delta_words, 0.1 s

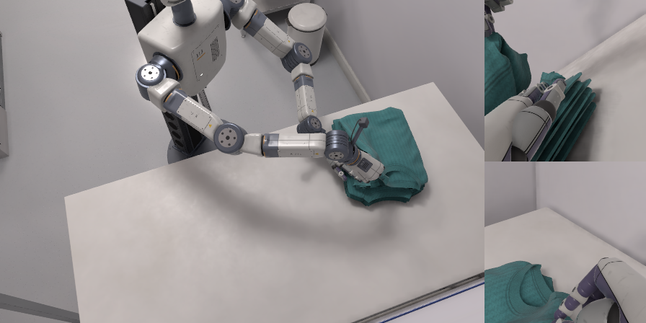R 393 1142 568, 34 87 36, 73 0 -68, 0, tips 16 37 126, 17 50 125, 6 45 63, -10 43 56, -22 41 51. L 329 1329 632, 34 89 -30, -67 45 59, 31, tips 55 -104 74, 26 -145 95, 4 -155 100, -18 -146 97, -40 -124 84. Base. Camera 1333, -3 89 46, 100 4 0

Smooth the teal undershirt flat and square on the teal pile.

R right 1 down 1 near 1 tipaway 0 open 1t502522492i504480491m500500500r500500500l501499500 L down 10 tipaway 1 tipleft 1 close 2t500500500i501503503m501501502r500500500l500501502 B500500500
